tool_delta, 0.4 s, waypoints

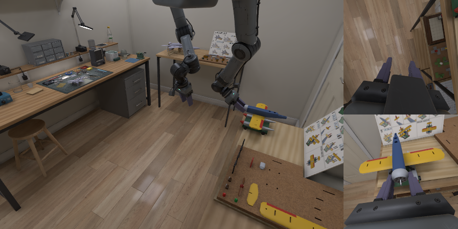R 446 601 1000, 74 53 -42, -49 0 -87, 40. L 96 543 972, 28 94 21, 60 0 -80, 48. Base. Camera 1534, 1 55 84, 100 -1 0

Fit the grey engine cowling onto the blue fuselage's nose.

R500500500500500500516 L500500500 B500500500
